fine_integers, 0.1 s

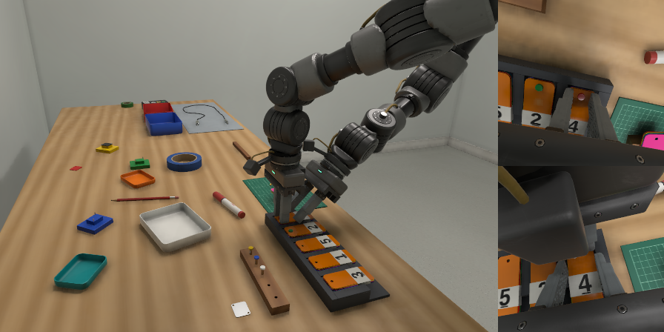R 567 91 43, 59 35 -73, 51 -86 0, 38. L 595 107 42, 0 0 -100, 50 -86 0, 22. Base. Camera 537 840 458, 17 -91 -38, -98 -19 2
56656,9079,4257,-26527,-7249,-10571,3771,59537,10749,4228,30301,8163,-13,2218,0,0,0

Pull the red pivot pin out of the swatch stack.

56677,9071,3746,-26581,-7278,-10456,41,59566,10735,4134,30304,8147,-33,18,-1,0,-3
